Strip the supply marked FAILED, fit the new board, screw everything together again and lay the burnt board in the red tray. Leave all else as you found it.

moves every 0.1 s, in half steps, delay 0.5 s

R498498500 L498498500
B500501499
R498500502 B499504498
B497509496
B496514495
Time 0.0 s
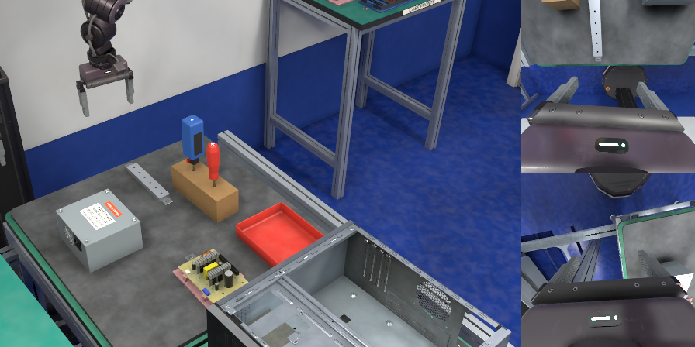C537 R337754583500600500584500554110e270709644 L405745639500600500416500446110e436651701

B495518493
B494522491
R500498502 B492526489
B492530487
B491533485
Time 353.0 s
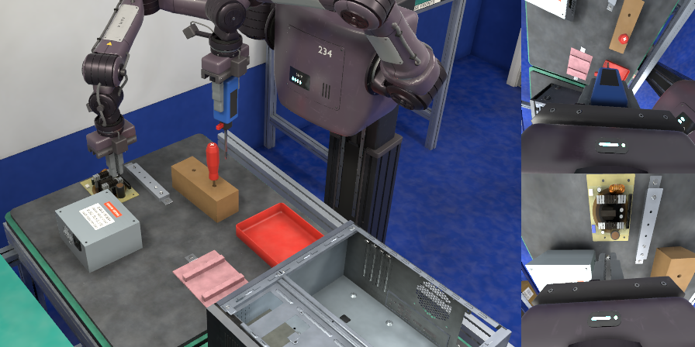C537 R412769599500600500576500566008e429676666 L483706583499600498556502583042e548624543

R502498500
hold
hold
hold
hold
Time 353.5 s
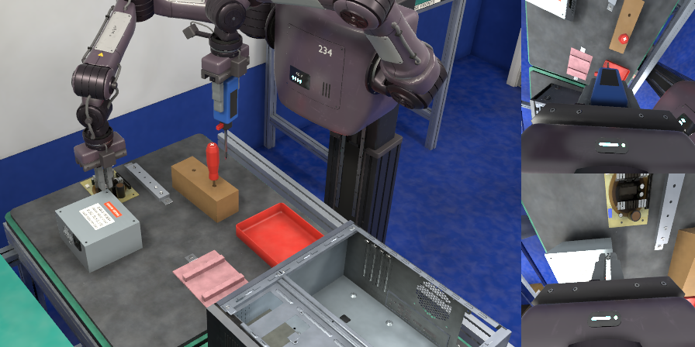C537 R409770589500600500579500561008e428676656 L483706583500600498556502583042e548624543

hold
hold
hold
hold
hold
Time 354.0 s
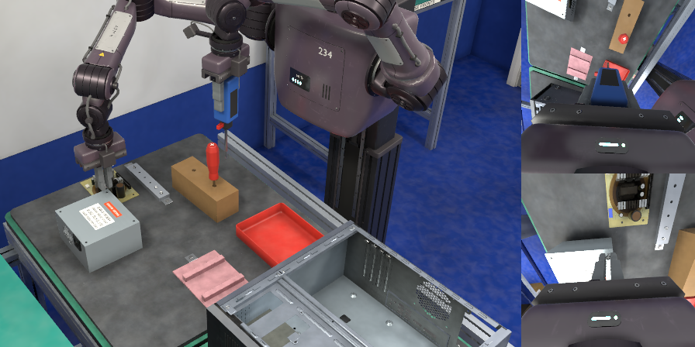C537 R409770589500600500579500562008e428675656 L483706583499600498556502583042e548625543

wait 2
R504504500500502500500
R506510500
R506512500
R504508500
R502506500
hold
R504500500
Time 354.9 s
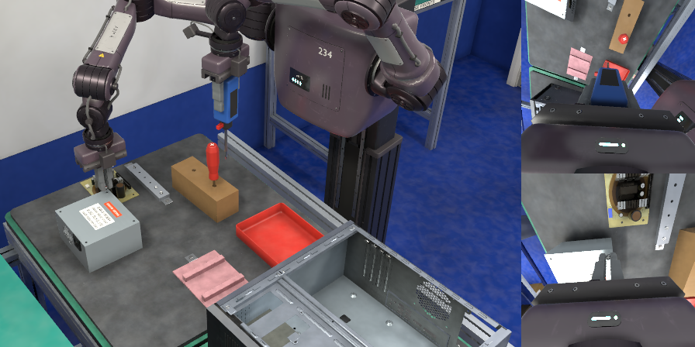C537 R409771589500600500579500561008e428676656 L483706583499600498556502583042e548625543

hold
hold
hold
hold
R504498500500500500510
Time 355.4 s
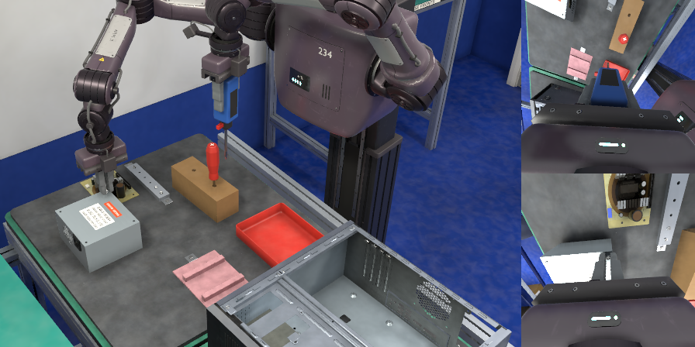C537 R409773589500600500579500561008e428677655 L483706583499600498556502583042e548625543

R504498500500500500509
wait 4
R502490502
R502474504
R506466516500498500500
R509472536500494500500
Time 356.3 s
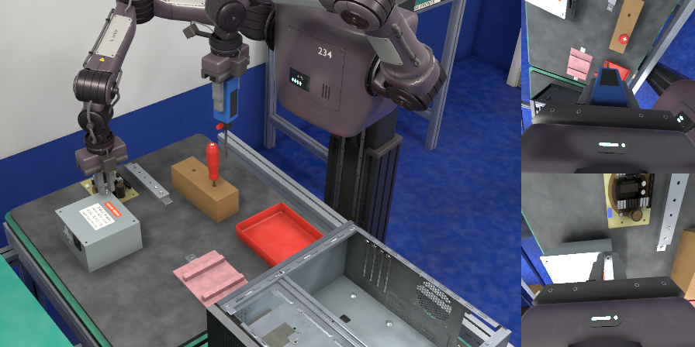C537 R410773589500600500579500561017e428677655 L483706583499600498556502583042e548625543

R513488558500490500500
R519508582500488500500
R521524596500486500500
R520532600500484500500
R520540600500484500500
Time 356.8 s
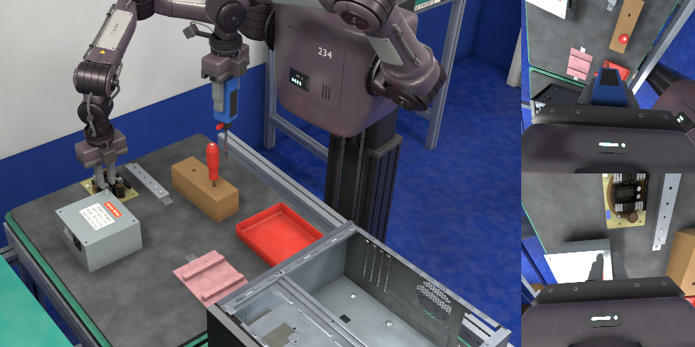C537 R410767593500600500578500563017e428675660 L483706583499600498556502583042e548625543

R521544596502484500500
R519546590502486500500
R519546582500488500500
R515540566500490502500
R511532544500492502500
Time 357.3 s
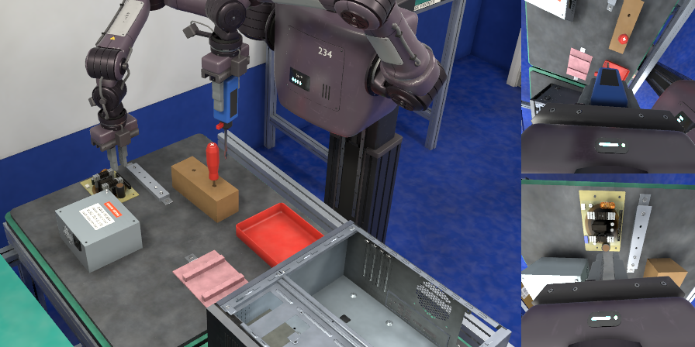C537 R414774618500600500569500573017e435681684 L483706583499600498556502583042e548625543

R506520522500496500500
R502508508
hold
hold
hold
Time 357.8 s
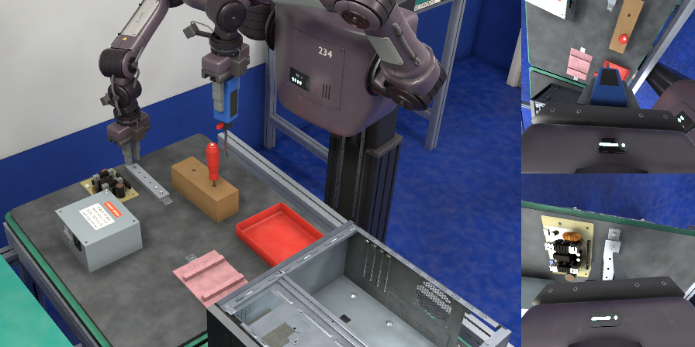C537 R418786638499600500560500580017e445686699 L483706583499600498556502583042e548625543

hold
hold
hold
hold
hold
hold
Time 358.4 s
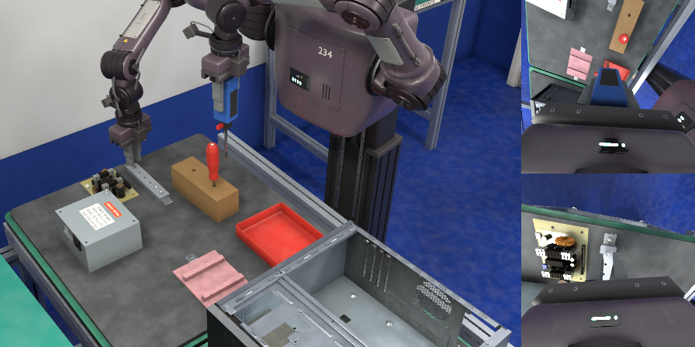C537 R418788639500600500560500580017e445686699 L483706583499600498556502583042e548625543

R502508498
R502518498
R502520500
R502516500
R502508500
hold
R504500502500500500483
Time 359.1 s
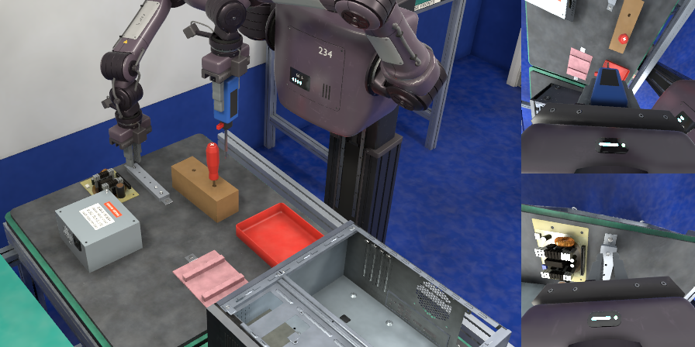C537 R418790638500600500560500580017e444686698 L483706583499600498556502583042e548625543

hold
hold
hold
hold
hold
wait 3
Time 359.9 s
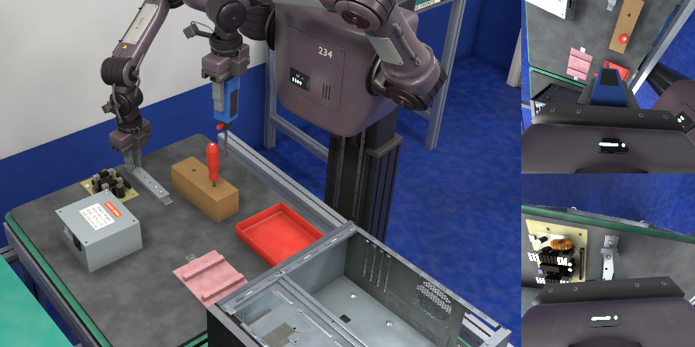C537 R417792638500600500560500580017e443686697 L483706583499600498556502583042e548625543

hold
R502496500
R502484498
R502468496
R496456484500502500500
R487448466500504500500
R473446440500506500500
R461450417500508500500
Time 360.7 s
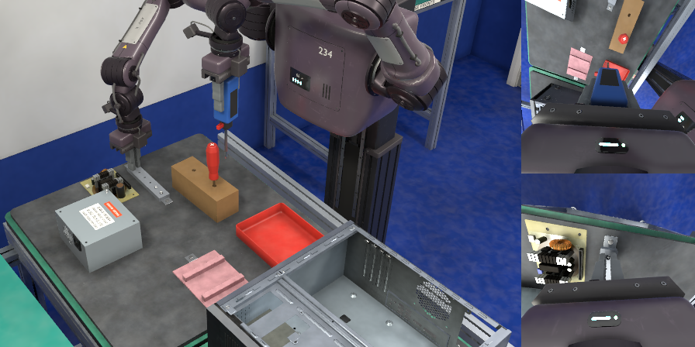C537 R417792639500600500560500580008e444686698 L483706583499600498556502583042e548625543

R457456407500510500500
R457460407500512500500e455474409
R457464405500512502500e460476399
R455466405500510502500e468480397
R457474405500510500500e476484396
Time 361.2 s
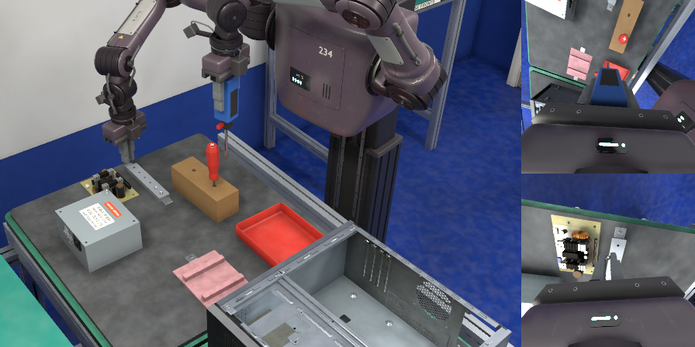C537 R413779629500600500563500578008e438683689 L483706583499600498556502583042e548625543

R455476403500512502500e484486390
R455480401500512502500e492484378
R455486403500510502500e502490374
R459492411500510502500e512504378
R465500425498510502500
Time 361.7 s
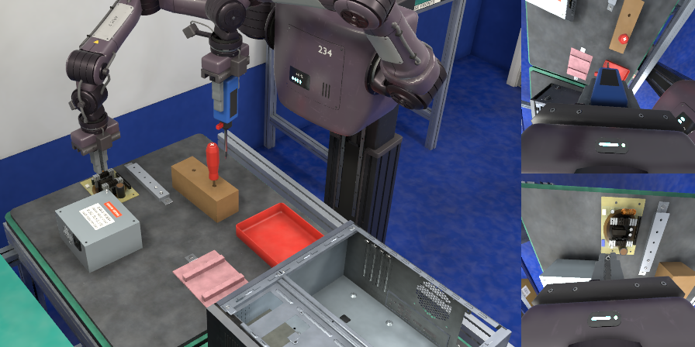C537 R400770602500600500571500571008e429677663 L483706583499600498556502583042e548625543

R477508448
R486516472500502500500
R496510490500502500500
R502502498
hold
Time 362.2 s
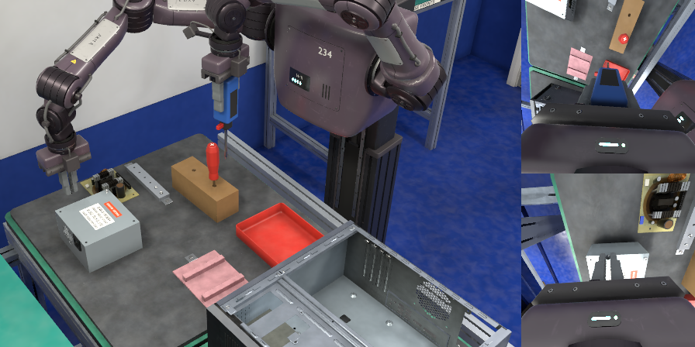C537 R388767576500600501578500563008e430676632 L483706583499600498556502583042e548625543

hold
hold
hold
hold
hold
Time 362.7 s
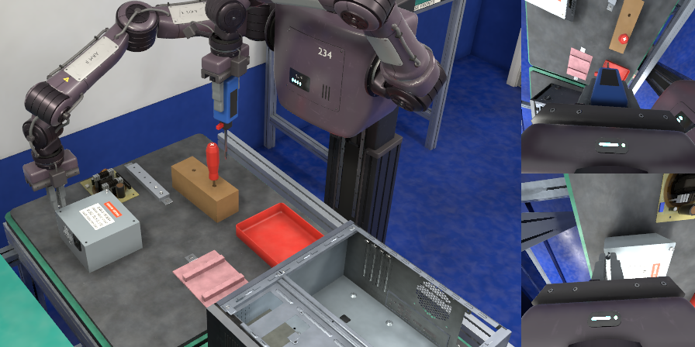C537 R385769570500600500579500561008e432679625 L483706583499600498556502583042e548625543

hold
hold
hold
R506498504
hold
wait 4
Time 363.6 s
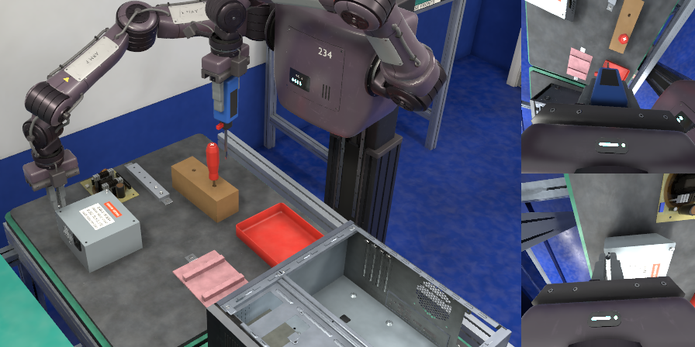C537 R385769570500600500579500561008e432679625 L483706583499600498556502583042e548625543

hold
R506504500
R506512500
R506512500
R504508502
R504504502
R504502502
hold
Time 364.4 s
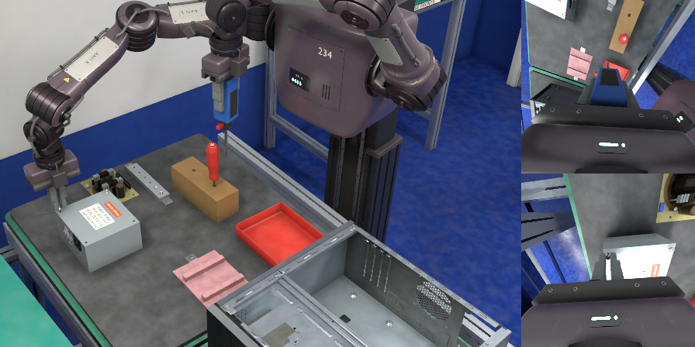C537 R385771570500600500579500561008e432680625 L483706583499600498556502583042e548625543

R504498500
hold
hold
hold
hold
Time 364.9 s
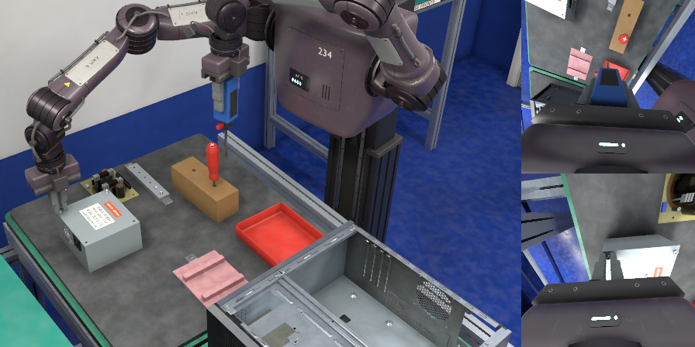C537 R385773570500600500579500561008e432681625 L483706583499600498556502583042e548625543

R504498500500500500510
R504498500500500500509
hold
hold
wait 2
R506494504
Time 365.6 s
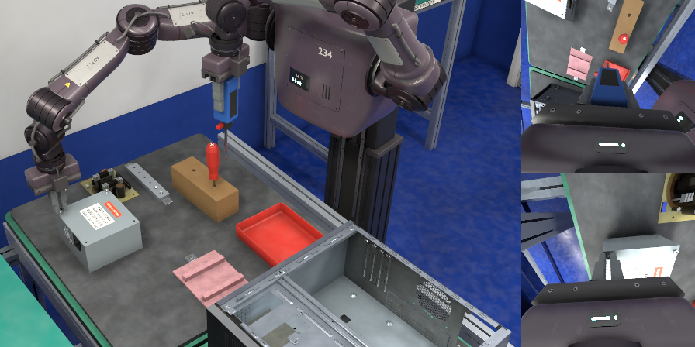C537 R385773570500600500579500561008e432681624 L483706583499600498556502583042e548625543

R508482504
R512472508500498502500
R526474522500492502500
R543482539500488500500
R561488555500484500500
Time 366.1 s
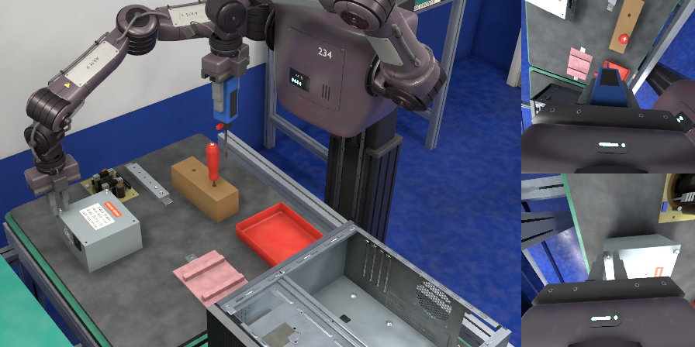C537 R385773570500600500579500561017e432681624 L483706583499600498556502583042e548625543

R573492565500478500500e491482592
R579494569500476498500
R581496569500476498500
R581502569500476500500
R581508569502476500500
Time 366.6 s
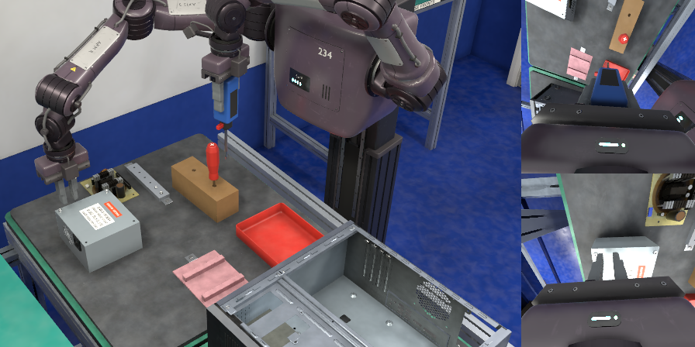C537 R394768578499600500574501568017e428676640 L483706583499600498556502583042e548625543

R579516569502476498500
R577522569500478498500e517512564
R575532567500478500500
R569544559500480500500
R555558549502484498500
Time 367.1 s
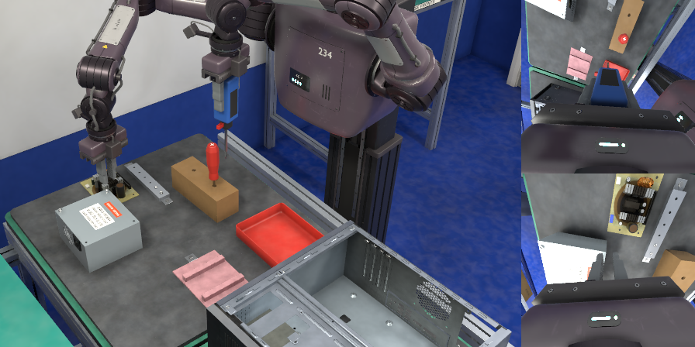C537 R414768597499600500556501583017e429675666 L483706583499600498556502583042e548625543

R540562533500490500500
R522552518500494500500
R510534506e498516496
R504516502e500512498
hold
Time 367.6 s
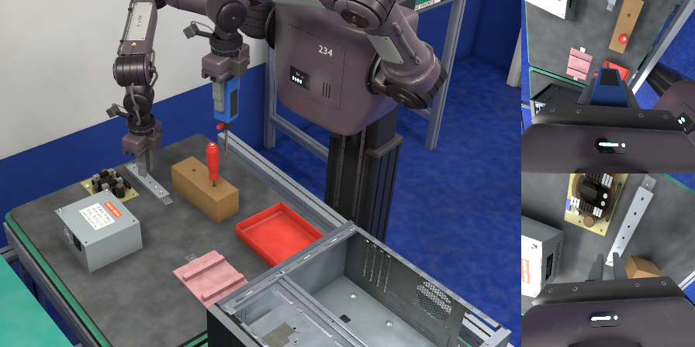C537 R432779614500600500539500592017e434680681 L483706583499600498556502583042e548624543

hold
R504498500
hold
hold
hold
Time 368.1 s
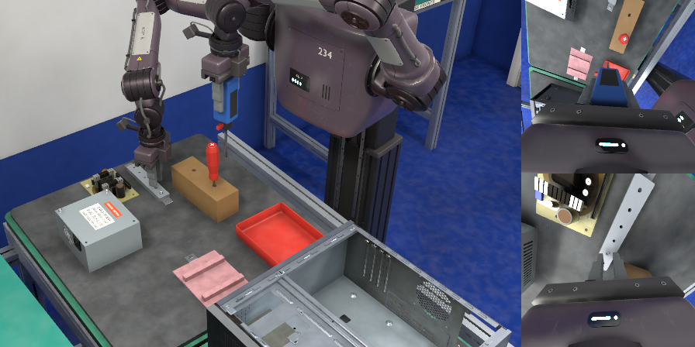C537 R435788617500600500537500593017e434684682 L483706583499600498556502583042e548625543

hold
R502498500
R500498498
hold
hold
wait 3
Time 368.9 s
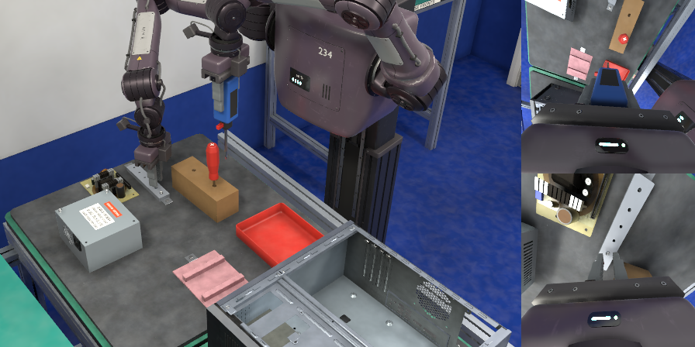C537 R435788617500600500537500593017e434684682 L483706583499600498556502583042e548625543

hold
R504508502e496492490 Le492494498
R504518502
R502520500
R502516500
R502508500
hold
R502500500500500500483
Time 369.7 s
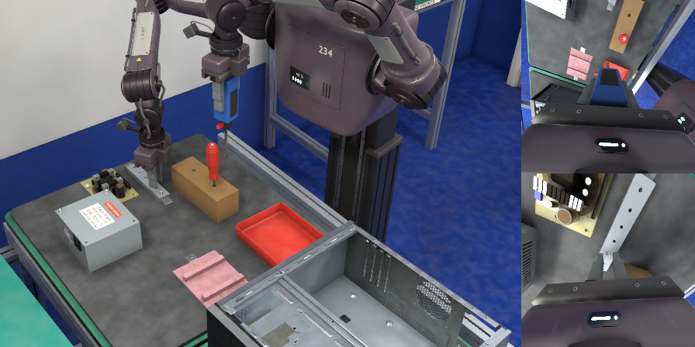C537 R435790617500600500537500593017e433683680 L483706583499600498556502583042e548624542

hold
hold
hold
hold
hold
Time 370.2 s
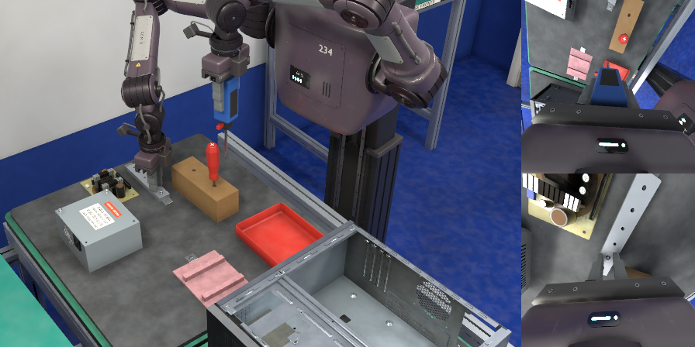C537 R435792617500600500537500593017e433684680 L483706583499600498556502583042e548624542

R504496500
R504484500
R502470498
R500454494
R496442486500504500500
R487434464500508500500
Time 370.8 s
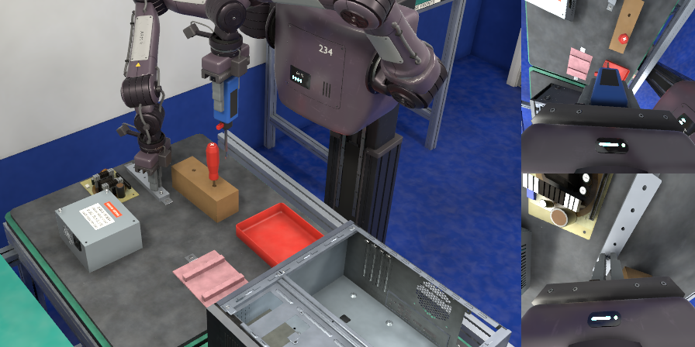C537 R435792617500600500537500593008e433684680 L483706583499600498556502583042e548624543

R479434440500512500500
R471442424502516500500
R465454413502518500500e475474414
R463464407500520500500e479478412
R465470407498520502500e487474408
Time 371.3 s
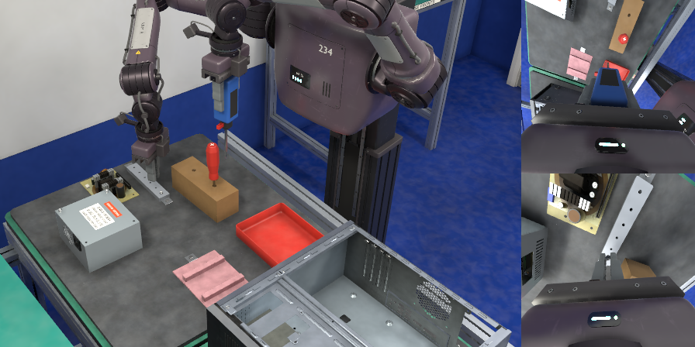C537 R433779613500600500540500592008e433681680 L483706583499600498556502583042e548624542

R465478407498520502500e493474404
R461482405500520502500e500482400
R463488405500520500500e506496396
R463494405500520500500e514502394
R461498403498520502500
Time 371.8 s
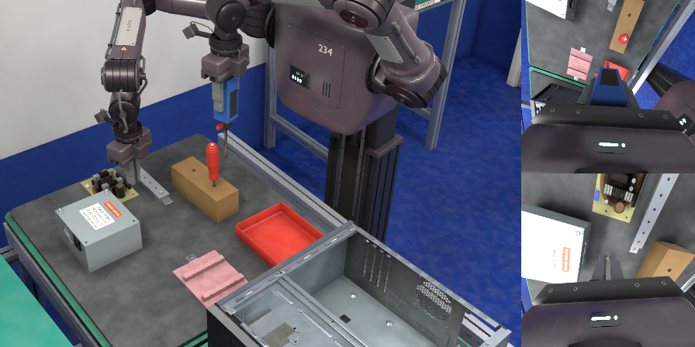C537 R424768589500600500555500583008e428674658 L483706583499600498556502583042e547624542

R461500405498520502500
R465506415500518502500
R469512426500516502500
R479516448498512502500
R488514470498508502500
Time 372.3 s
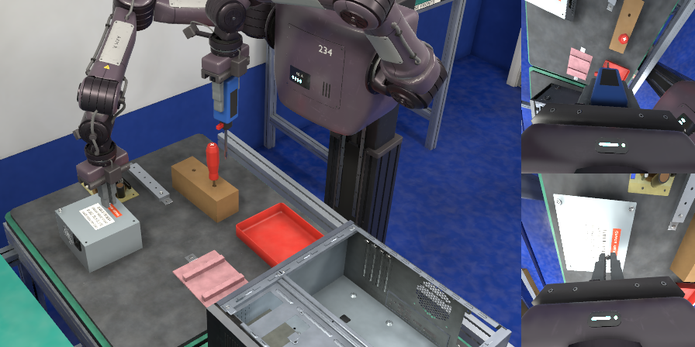C537 R413765562500600500570500571008e431672630 L483706583499600498556502583042e548624543

R496508490
hold
hold
hold
hold
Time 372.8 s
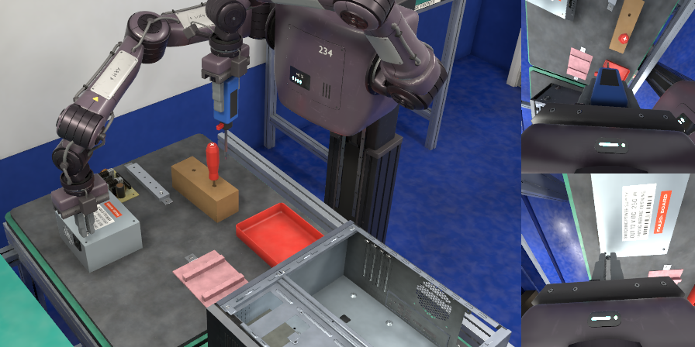C537 R406769544500600500579500561008e441679607 L483706583499600498556502583042e548624543

hold
hold
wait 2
R504498502
hold
hold
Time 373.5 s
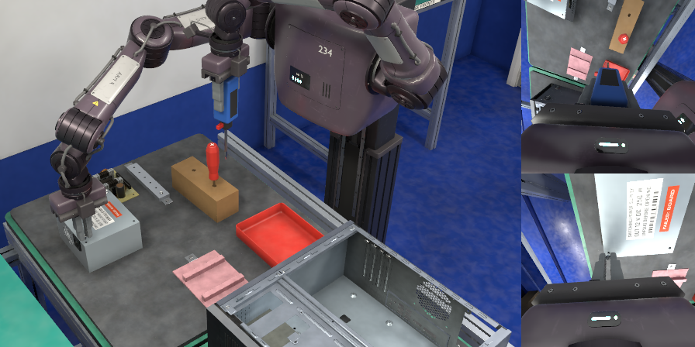C537 R405769544500600500579500561008e442680607 L483706583499600498556502583042e548624543

hold
hold
hold
hold
R506498506
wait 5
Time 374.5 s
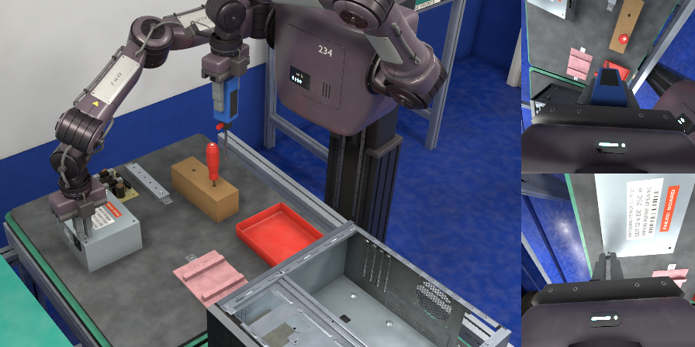C537 R405769544500600500579500561008e441680607 L483706583499600498556502583042e548624543

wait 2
R504506502
R504514500
R504514500
R504508502
R504502504500500500500
hold
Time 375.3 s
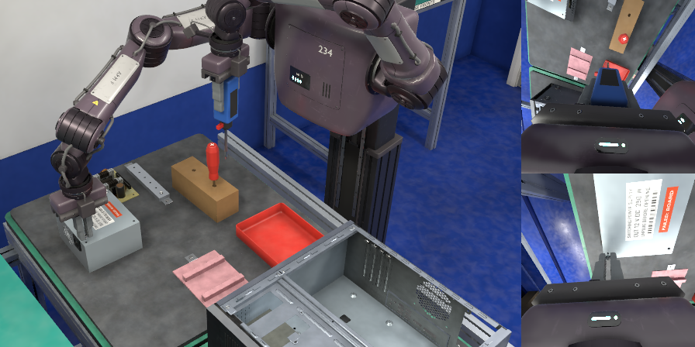C537 R406769544500600500579500561008e441680607 L483706583499600498556502583042e548624543

hold
hold
R506500502
R506502502
hold
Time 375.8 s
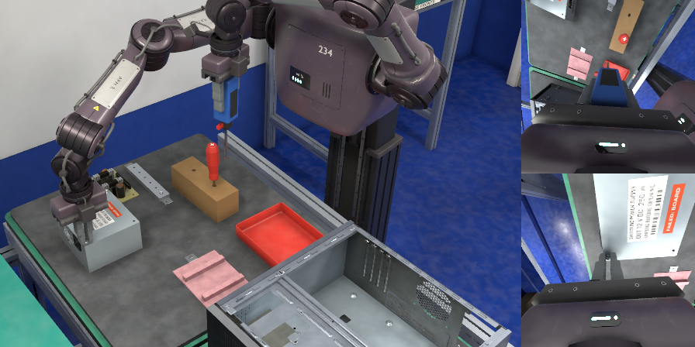C537 R406772544500600500579500561008e442682607 L483706583499600498556502583042e548624543

hold
hold
hold
hold
R504500504500500500510
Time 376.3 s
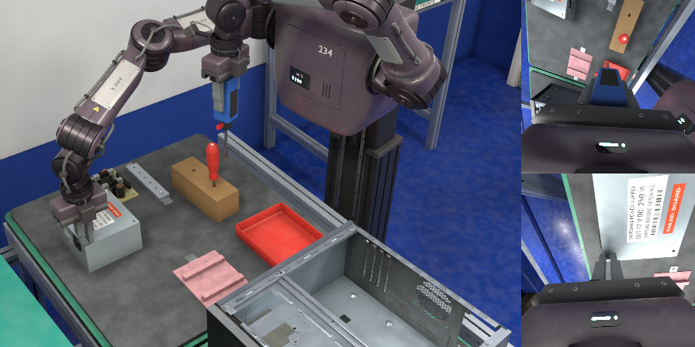C537 R406773544500600500579500561008e442682606 L483706583499600498556502583042e547624543

R504500504500500500509
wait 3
R504498502
R506488504
R508474506
R516470522500498500500
R527478546502494500500
R537486573502492500500
R547488589500490500500e458478603
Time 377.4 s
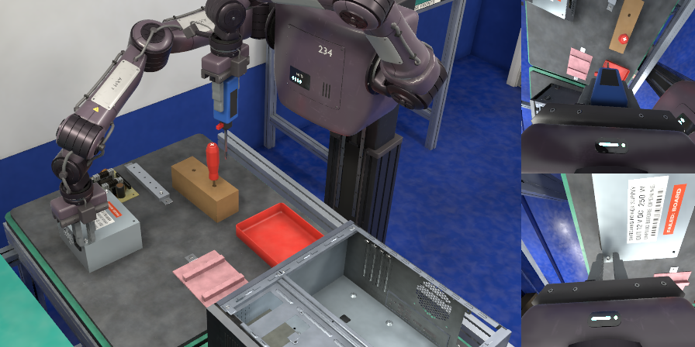C537 R406773544500600500579500561017e441681607 L483706583499600498556502583042e547624543

R553490597498488500500e468472606
R557496597500488500500e481472598
R559502597502488498500e489486588
R557506597502488498500e493500592
R555512599502488498500e499504588
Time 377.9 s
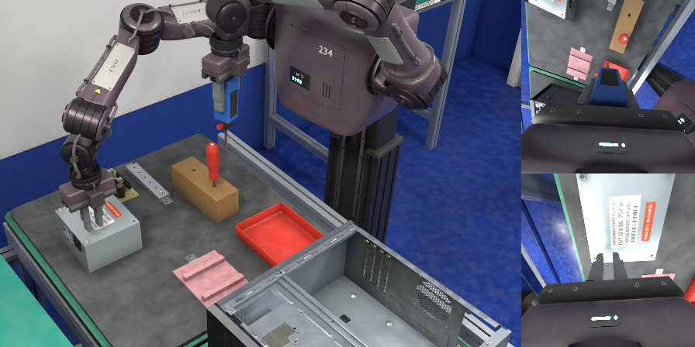C537 R411768556500600501576500565017e432675627 L483706583499600498556502583042e547624543

R553516597500488500500
R551524595500488500500
R551536591502490500500
R545550579502492498500
R535560563500492498500
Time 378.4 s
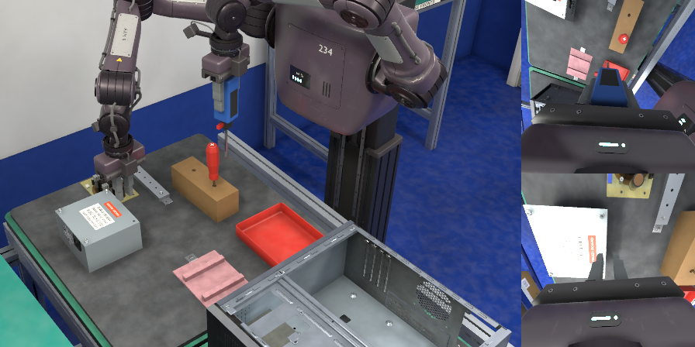C537 R425768583500600500569500573017e428672654 L483706583499600498556502583042e548624542

R523560542500494500500
R514548522
R506528508e498518500
R504510502
hold
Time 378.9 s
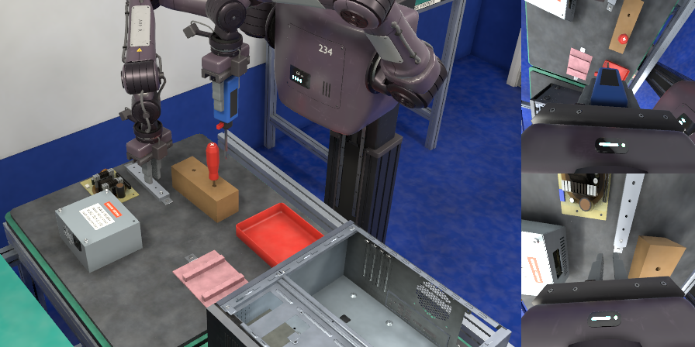C537 R437778607500600500561500579017e431678674 L483706583499600498556502583042e548624542

hold
hold
hold
hold
hold
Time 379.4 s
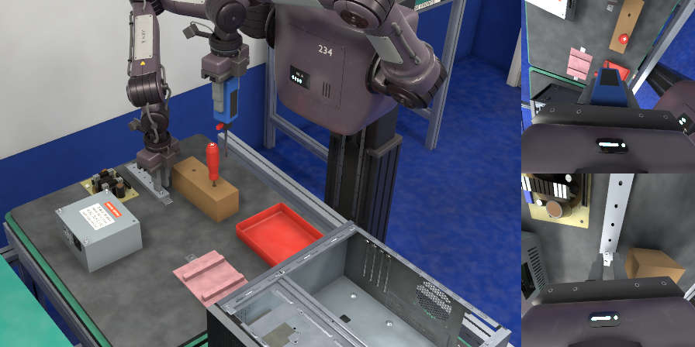C537 R439788612500600500560500580017e431682676 L483706583499600498556502583042e548624542

hold
hold
R500498496
hold
hold
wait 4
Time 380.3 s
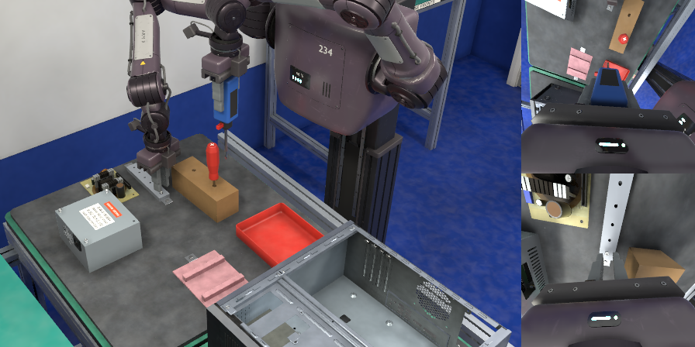C537 R439788611500600500560500580017e431682675 L483706583499600498556502583042e548624543

R502508502 L510508494500518500500
R502518502 L516524486500536500500
R502520500 L522542478502554500500
R502514498 L526554472502566498500e508508476
R504508500 L530562472502572498500e506506480
R502502500500500502483 L528562474502570500500e504508482
R502498502 L524554480500554500500
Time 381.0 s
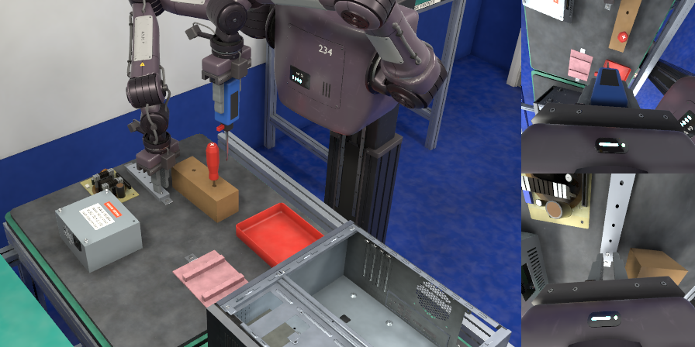C537 R439790612500600500560500580017e431683674 L485709582499600498567502574042e548624541

R502498502500500500500 L516540486500538500500
L510520494500520500500
hold
L504498500
hold
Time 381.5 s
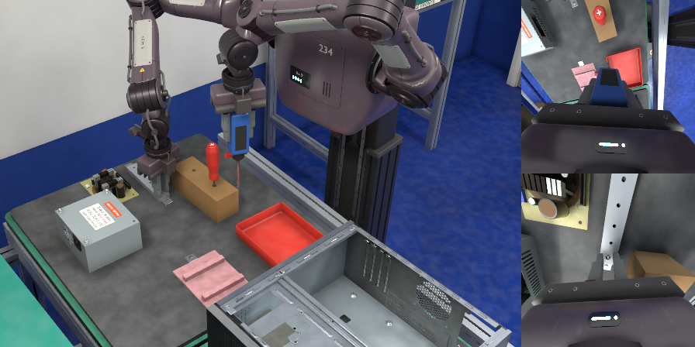C537 R439792611499600500560500580015e431683673 L491726575500600500597500522042e550627535

hold
R502496500
R502484500
R502470494
R498460476500504500500
R493458452500508500500
R487452428500512500500
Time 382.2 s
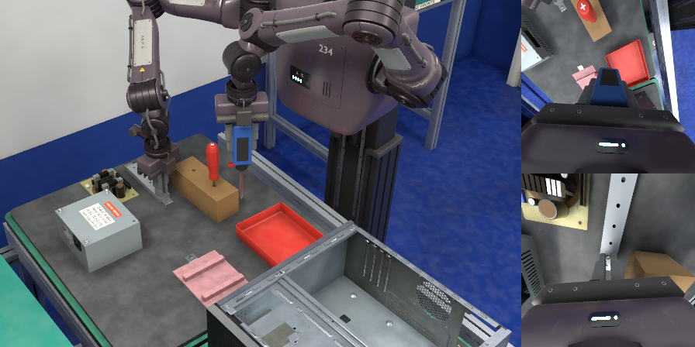C537 R439792611500600500560500580008e431683674 L492729574500600500599500514042e550628534

R485448414500514500500
R483448406500514500500e487472414
R483450404500514500500e493474406
R483452402500516502500
R485458404500516500500e505478408
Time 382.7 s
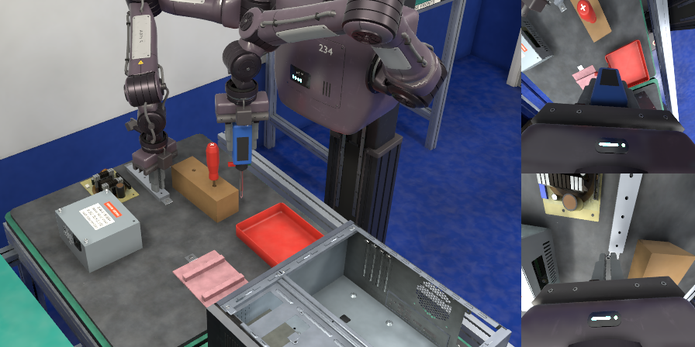C537 R437782602500600500564500577008e429680667 L492729574500600500599500514042e550628534

R485470414500514500500e511474412
R487486428500512502500e513486424
R491502450498508502500e511502444
R496512472498504500500
R500510490
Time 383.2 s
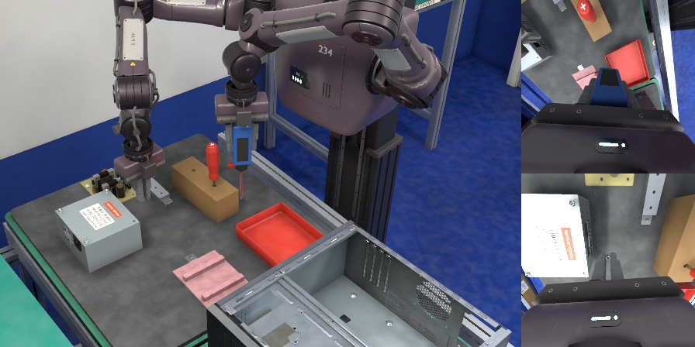C537 R432769575500600500575499567008e428673643 L492729574500600500599500514042e550628534

hold
hold
hold
hold
hold
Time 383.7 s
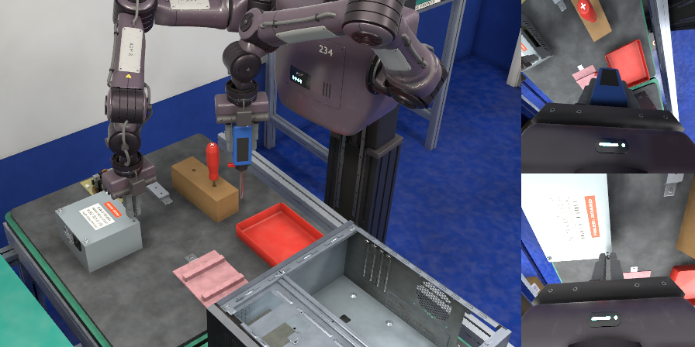C537 R430769563500600500579500561008e430672631 L492729574500600500599500514042e550627534

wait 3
R502506500
R502514500500502502500
R504514500
R504508500
hold
